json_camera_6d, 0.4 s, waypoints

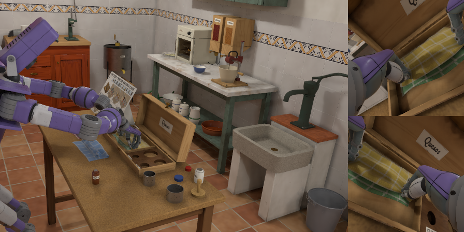R -225 162 1922, -8 93 36, 87 -11 48, 0, tips 15 39 125, 21 50 125, 8 50 125, -13 47 121. L -311 102 2065, -7 93 36, -87 11 -48, 0, tips 15 -45 123, 21 -52 126, 6 -47 124, -13 -47 122. Base. Camera 877, 8 -93 -35
{"right": {"position": [-0.225, 0.162, 1.922], "rotation": [-0.484, -0.348, 0.803, 0.872, -0.107, 0.478], "gripper": 0.000, "thumb": [0.015, 0.039, 0.125], "index": [0.021, 0.050, 0.125], "middle": [0.008, 0.050, 0.125], "ring": [-0.013, 0.047, 0.121]}, "left": {"position": [-0.311, 0.102, 2.065], "rotation": [0.485, 0.347, -0.803, -0.871, 0.113, -0.477], "gripper": 0.000, "thumb": [0.015, -0.045, 0.123], "index": [0.021, -0.052, 0.126], "middle": [0.006, -0.047, 0.124], "ring": [-0.013, -0.047, 0.122]}, "base": [0.000, 0.000, 0.000]}

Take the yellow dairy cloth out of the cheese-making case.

{"right": {"position": [-0.225, 0.163, 1.923], "rotation": [-0.484, -0.348, 0.803, 0.872, -0.108, 0.478], "gripper": 0.000, "thumb": [0.019, 0.075, 0.107], "index": [0.019, 0.029, 0.115], "middle": [0.005, 0.039, 0.119], "ring": [-0.013, 0.047, 0.121]}, "left": {"position": [-0.311, 0.098, 2.064], "rotation": [0.485, 0.346, -0.803, -0.872, 0.113, -0.477], "gripper": 0.000, "thumb": [0.018, -0.068, 0.111], "index": [0.019, -0.037, 0.119], "middle": [0.005, -0.043, 0.121], "ring": [-0.013, -0.050, 0.122]}, "base": [0.000, 0.000, 0.000]}
